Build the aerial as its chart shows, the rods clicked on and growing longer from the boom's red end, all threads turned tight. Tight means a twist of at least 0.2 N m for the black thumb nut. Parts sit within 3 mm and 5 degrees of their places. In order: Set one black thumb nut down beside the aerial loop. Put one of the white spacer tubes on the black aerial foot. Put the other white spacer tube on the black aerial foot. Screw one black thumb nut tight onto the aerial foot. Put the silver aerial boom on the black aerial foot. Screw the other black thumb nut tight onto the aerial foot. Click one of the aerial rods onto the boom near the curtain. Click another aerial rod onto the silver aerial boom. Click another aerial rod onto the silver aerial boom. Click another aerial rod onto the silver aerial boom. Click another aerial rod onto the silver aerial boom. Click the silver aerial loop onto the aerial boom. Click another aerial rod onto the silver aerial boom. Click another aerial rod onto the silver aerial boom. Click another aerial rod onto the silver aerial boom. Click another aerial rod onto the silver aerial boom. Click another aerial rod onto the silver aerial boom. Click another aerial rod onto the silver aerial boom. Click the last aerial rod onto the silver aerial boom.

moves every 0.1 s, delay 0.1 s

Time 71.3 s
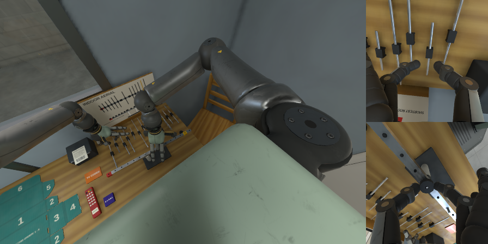C557 R470655314499600493492493401022t500479645i523586641m500519647r477587641e527556355 L392670327504600504420506440023t500521645i523400632m500481646r477398629e387564259

R501499499500553500500
R501499499500552500500e504504500
R500500499500552500500e498495500
R500500499500552500500
R501499499500553500500e498502499
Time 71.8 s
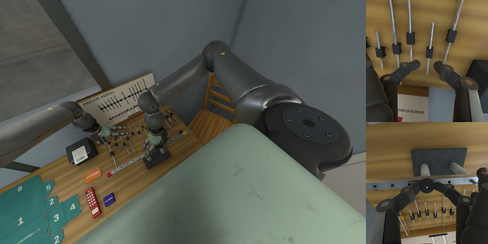C557 R470656314494600497413493451022t500479645i523586641m500519647r477587641e530558355 L392670327504600504420506440023t500521645i523400632m500481646r477398629e387564259

R501499500500553500500e493494499
R500500500500553500500e489494498
R500500500500549500500
R501499500500531500500
hold
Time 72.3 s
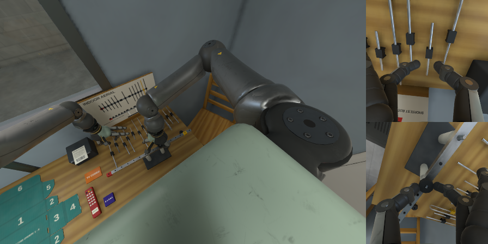C557 R470656314494600503410493542022t500478645i523586641m500518647r477587641e527558355 L392670327505600504420506440023t500521645i523400632m500481646r477398629e387564259

hold
hold
R501500499500498500500t500502499m500497499
R501500500500495500500t500499500m500499500
R501499500500486500500m500501500
R501499500500476500500t500499500
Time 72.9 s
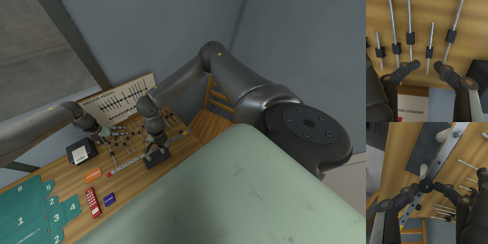C557 R470656314494600503409493541023t500478645i523586641m500518647r477587641e527558355 L392670327504600504420506440023t500521645i523400632m500481646r477398629e387564259

R501500499500463500500t500499500m500501500e502493501
R500500499500451500500t500498500m500502500
R500499499500447500500t500497500m500504500
R500499499500445500500e498491500
R500499499500446500500i500502499r500502499
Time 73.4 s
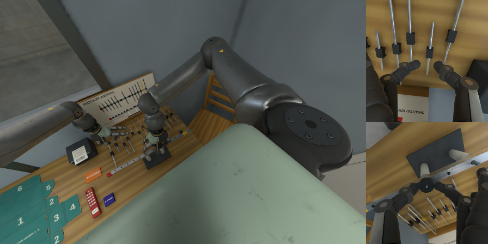C558 R470656314494600497408493461029t500475645i523586641m500522647r477587641e528554355 L392670327504600504420506440023t500521645i523400632m500481646r477398629e387564258

R500499499500445500500i500509494r500508494
R500499498500446500500i500512492m500501500r500511492e491490498 Le503501503
R500499499500445501500i500511492r500511492
R500499499500445501500i500508494r500508494
R500499499501446500500r500504496e484488496
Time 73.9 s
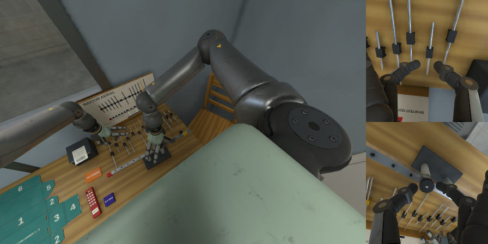C558 R470656314498600493475493403032t500474645i523597634m500524647r477598633e525550355 L392670327504600504420506440023t500521645i523400632m500481646r477398629e387564259

R500499499501446500500r500502498
R500500498500446500500i500501499r500502498
R500500498500446500500r500503498
R501499499500446500500r500504496e483486493
R501498499500446500500i500502498r500502498
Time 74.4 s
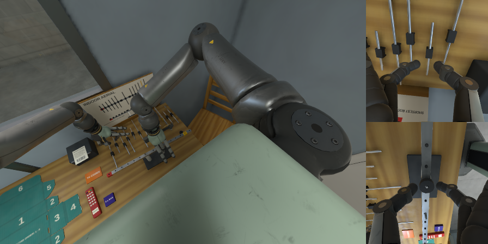C558 R470657314505600496576493435032t500474645i523601631m500524647r477601631e515543352 L392670327504600503420506440023t500521645i523400632m500481646r477398629e388564258

R501499498500446500500
R501499498501445500500
R501499499501445500500e487487493
R501499499500446500500e494496497
R501500500500446500500
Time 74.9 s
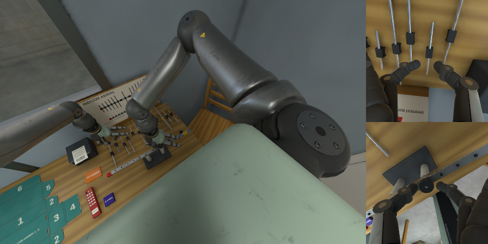C557 R470655314507600502598493520032t500474645i523601631m500524647r477603629e509537348 L392670327504600504420506440023t500521645i523400632m500481646r477398629e387564258

R501500499500446500500e499499500
R501499499500446500500e504503503
R501499499500446500500
R501500499500446500500e504501502
R501499500500447500500e508503504
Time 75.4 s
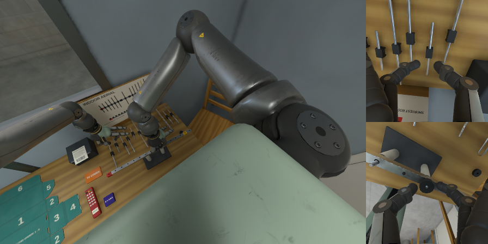C558 R470656314502600507525493597032t500474645i523601631m500524647r477603629e509537349 L392670327504600504420506440023t500521645i523400632m500481646r477398629e387564258

R501499500500450500500
R501499500500468501500
R501499499500488500500
R501500499
hold
